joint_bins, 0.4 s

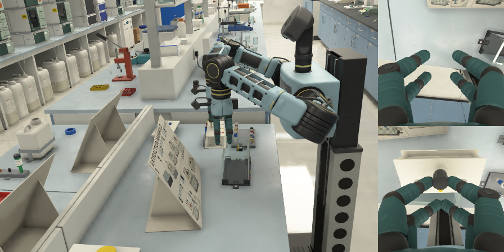R joints 115 20 -94 100 -65 91 -7, 393 -9 253, -2 0 -100, -6 -100 0, 16, tips 19 -17 130, 19 15 130, -19 6 127, -19 -6 127. L joints 137 73 -107 111 -67 111 -50, 382 333 317, 0 0 -100, 0 -100 0, 30, tips 19 23 131, 19 -23 131, -19 -23 131, -19 23 131. Torso joints 640. Base. Camera 428 1367 798, 5 -92 -39, -100 -2 -7

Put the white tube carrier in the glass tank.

130 117 133 149 139 117 170 2 128 128 128 128 128 128 128 128 128 128 128 128 128 128 128 128 128 128 128 69 128 128 128 128 128 128 128 128 128 128 128 128 128 128 128 128
